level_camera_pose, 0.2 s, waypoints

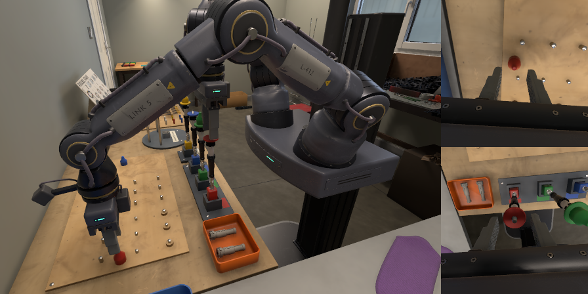R -26 223 539, 0 100 0, -32 0 95, 48. L -224 398 361, 0 100 0, -32 0 95, 38. Base. Camera 1230, 0 45 89, 100 0 0
R494556385500600500468500595048 L444600340500600500468500595038 B500500500

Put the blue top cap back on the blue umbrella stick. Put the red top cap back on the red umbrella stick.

R488551389500600500468500595038 L444599340
